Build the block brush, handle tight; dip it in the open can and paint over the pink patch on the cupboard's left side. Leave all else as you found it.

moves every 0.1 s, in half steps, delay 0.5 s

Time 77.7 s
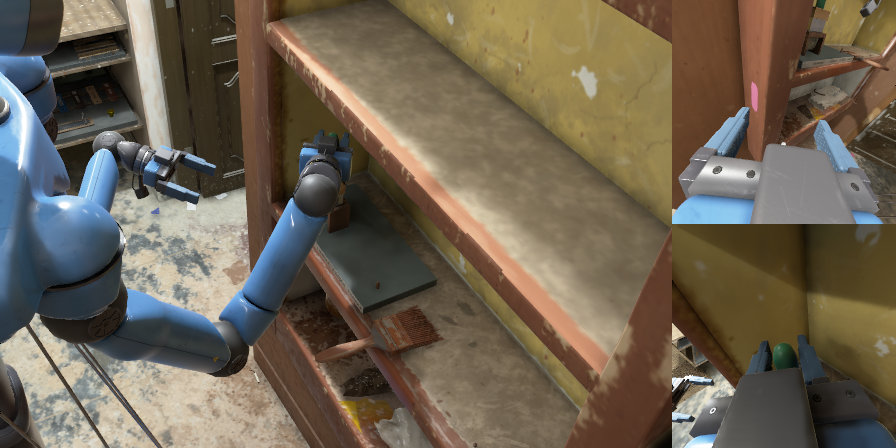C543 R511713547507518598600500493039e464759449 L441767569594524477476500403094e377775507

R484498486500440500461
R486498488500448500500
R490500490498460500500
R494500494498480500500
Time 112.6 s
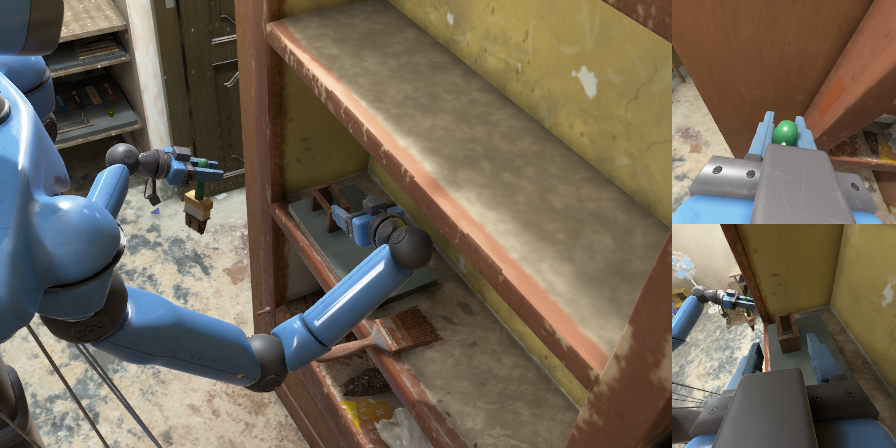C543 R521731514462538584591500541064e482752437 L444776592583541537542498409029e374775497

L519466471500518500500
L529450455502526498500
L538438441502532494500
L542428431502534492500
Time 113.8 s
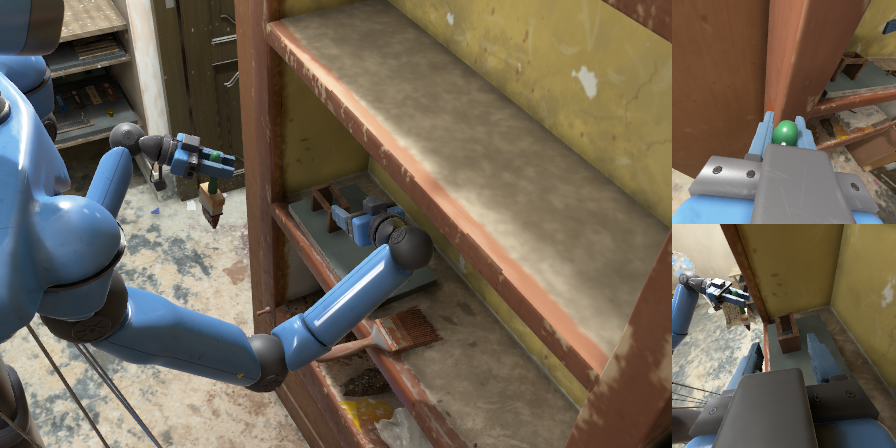C543 R521731514462538584591500541064e482752437 L458753569594533504504500400029e376775504

L560422438498518494500
L564422444498512494500
L569424454498502496500
L575424464498492500500
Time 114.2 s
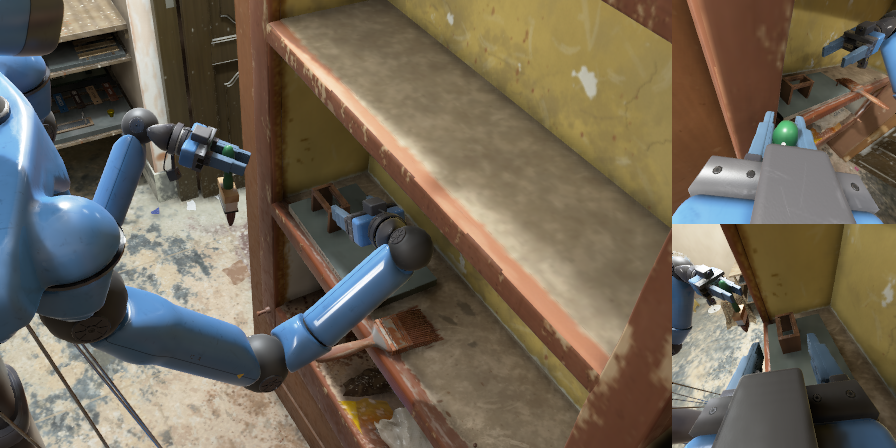C543 R521731514462538584591500541064e482752437 L468737552595527482480502402029e381775513

L579424476498484502500
L584428490498476504500
L592438503498472504500
L596450513498472502500
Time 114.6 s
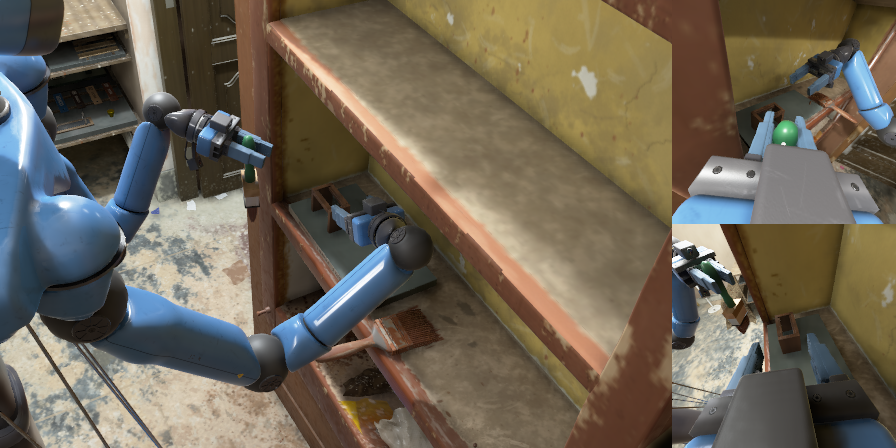C543 R521731515462538584591500541064e482752437 L481720539592522468467502406029e394772524

L589472521500476498500
L577490522500482496500
L554502518500490496500
L530506513500494496500
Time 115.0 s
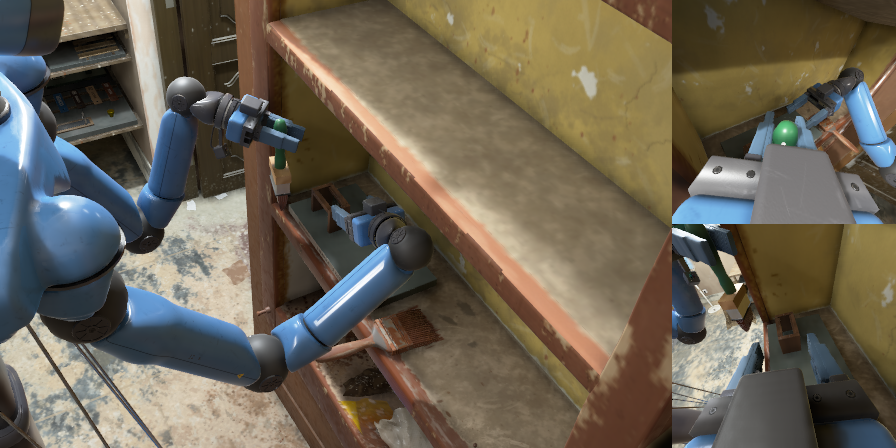C543 R521731514462538584591500541064e482752437 L498704533595523478477501403029e414764529

L512504506
hold
hold
hold
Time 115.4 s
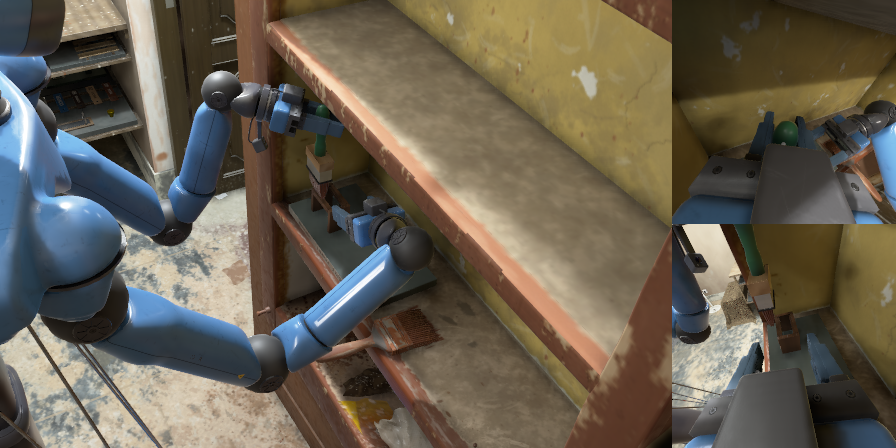C543 R521731514462538584591500541064e482752437 L517698536597523494494500400029e428757527

L500506500
L500518502500500502500
L498532502
L498540500
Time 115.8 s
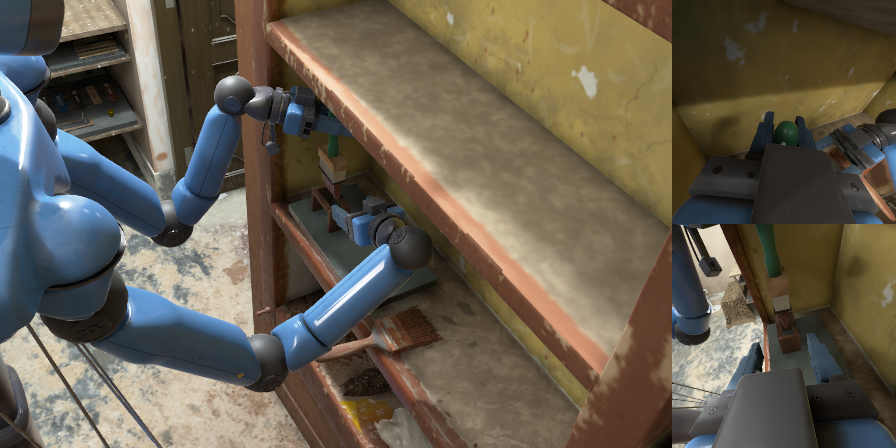C543 R521731515462538584591500541064e482752437 L522699537598521496496500400029e428757526

L498544500
L498542498
L498532498
L500522498
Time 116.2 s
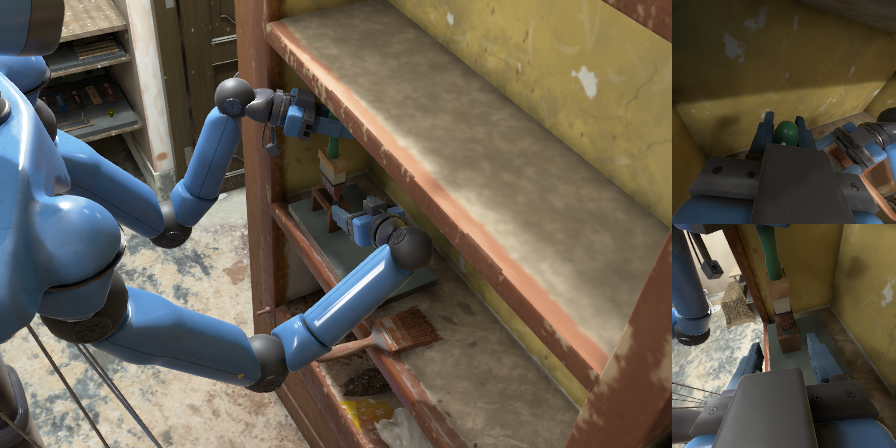C543 R521731514462538584591500541064e482752437 L522701538598521496496500400029e427758526

L500516500
L500512500
L498506500
L498506500
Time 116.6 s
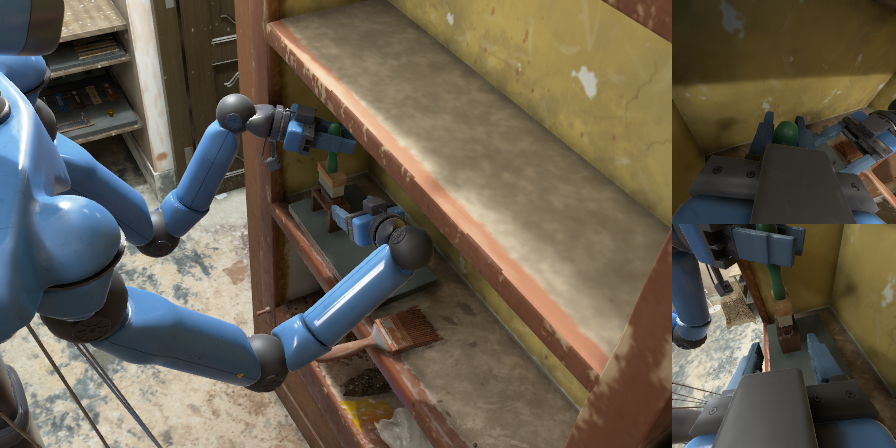C543 R521731514462538584591500541064e482752437 L522711538598522496496500400029e420763523

hold
hold
hold
hold
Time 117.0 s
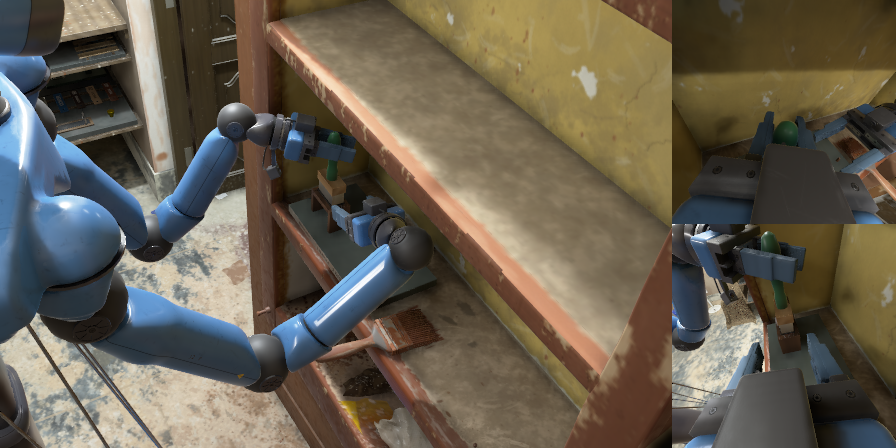C543 R521731514462538584591500541064e482752437 L522714538598521496496500400029e418764522

L500504500
L498502500
hold
L498498500
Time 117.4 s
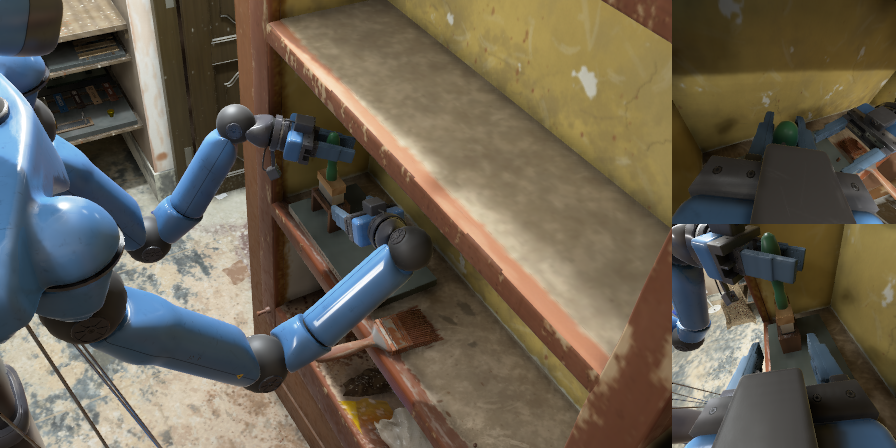C543 R521731514462538584591500541064e482752437 L521714537598521496496501400029e417764522

hold
hold
L498500500
hold
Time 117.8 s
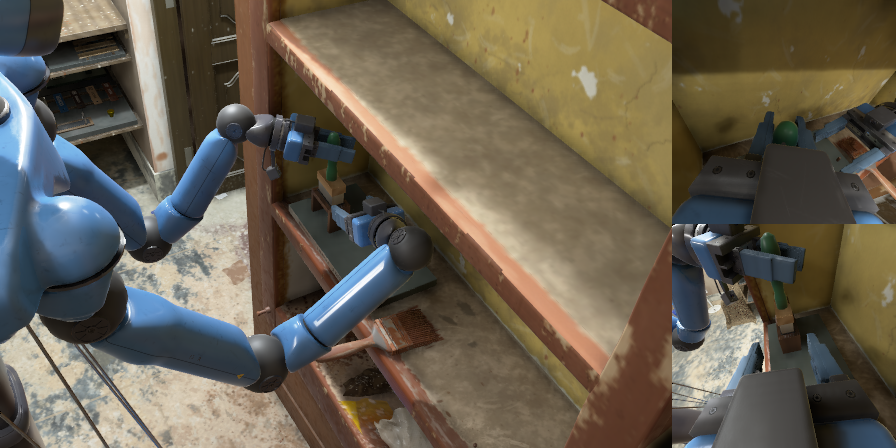C543 R521731514462538584591500541064e482752437 L521715537598521496496501400029e417765522

L500502500
hold
hold
L500500500500500500531
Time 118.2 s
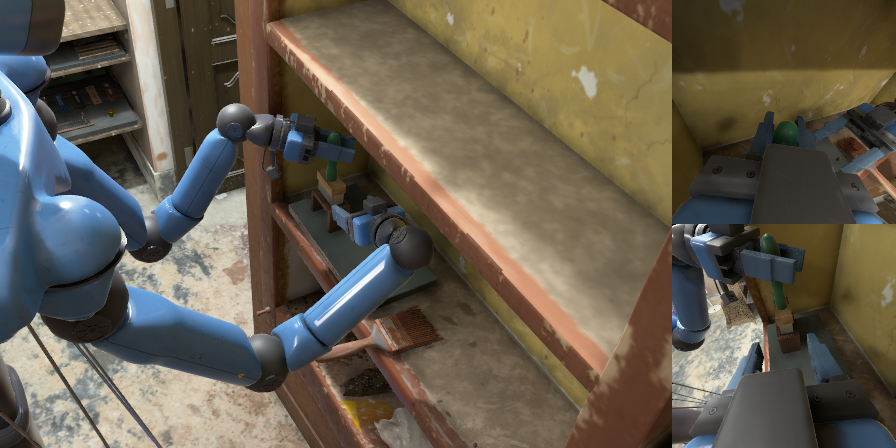C543 R521731515462538584591500541064e482752437 L521715538598521496496500400029e417764522

hold
L500498500
hold
hold
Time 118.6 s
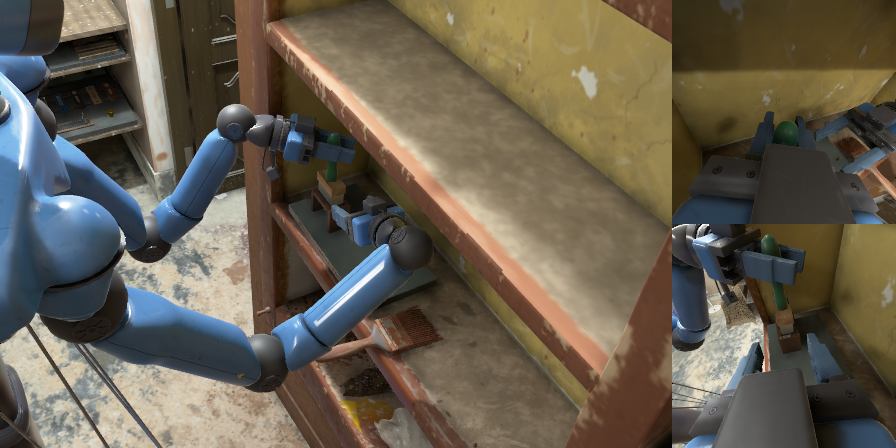C543 R521731514462538584591500541064e482752437 L522715538598521496496500400029e417765522

hold
hold
hold
L488498500500498500500
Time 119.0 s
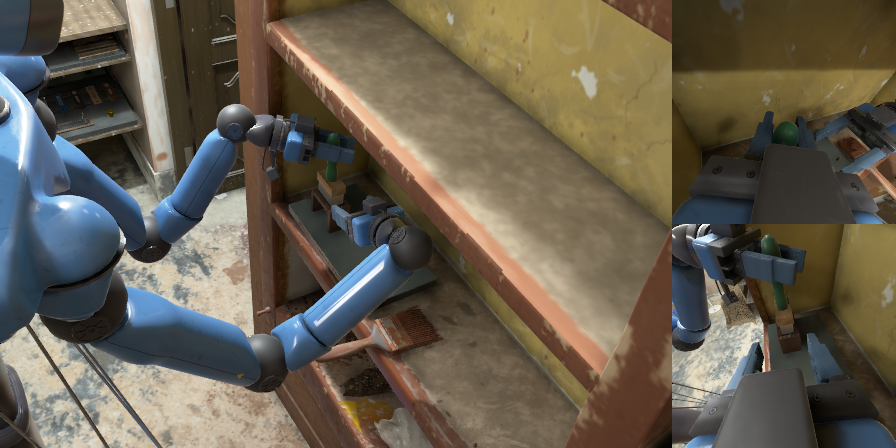C543 R521731514462538584591500541064e482752437 L522715538598521496496500400037e417764522

L476496501500496500500
L458498501500492500500
L440500500500488500500
L432504498500486500500
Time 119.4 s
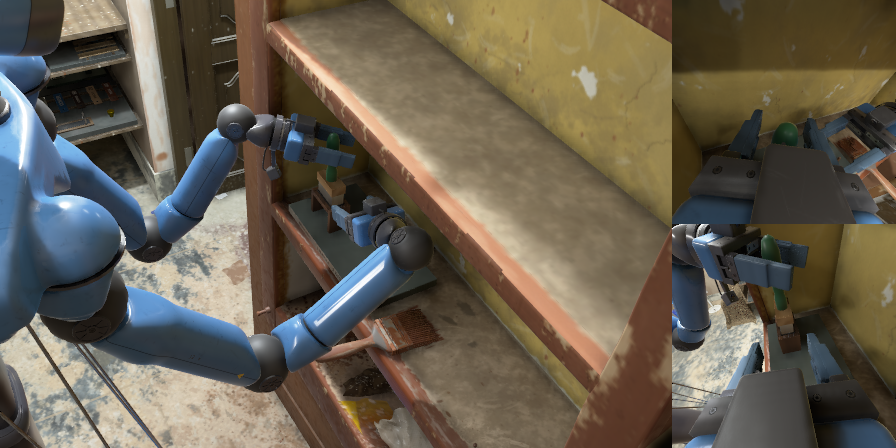C543 R521731514462538584591500541064e482752437 L522715538598522496496500400060e417764522

L436510496500486500500
L454510495500490500500
L474508495
L490504498500498500500
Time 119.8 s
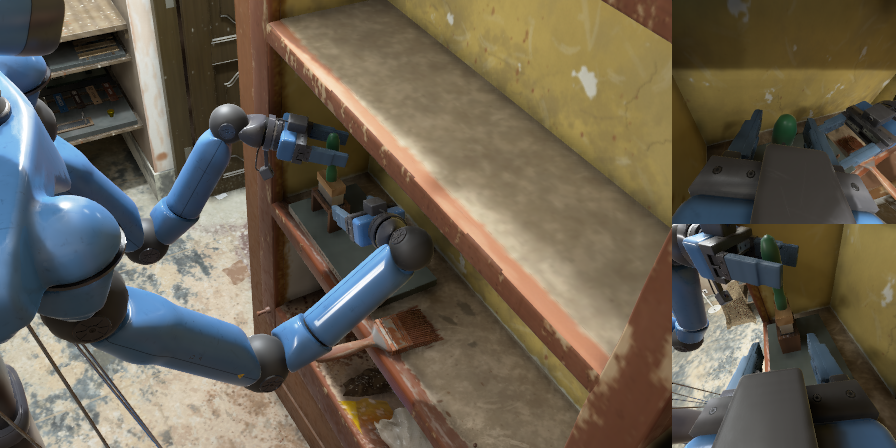C543 R521731514462538584591500541064e482752437 L517715538598522500500500400060e414766521

L498502500
hold
hold
hold
